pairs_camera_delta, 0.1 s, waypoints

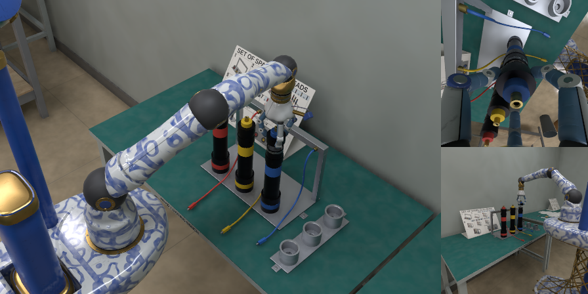R 174 -33 1621, 0 73 68, -85 36 -39, 52, tips 0 -32 146, 30 19 146, -30 18 146. Base. Camera 2132, 0 -73 -68

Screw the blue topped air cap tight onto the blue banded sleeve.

position x=+0 y=+4 z=+3 rotation rx=-0.5 ry=+0.5 rz=-0.2 grip=-14 thumb thumb_x=+0 thumb_y=+24 thumb_z=-10 index index_x=-34 index_y=-17 index_z=-17 middle middle_x=+34 middle_y=-17 middle_z=-18 | base forward=+0 left=+0 turn_left=+0.0
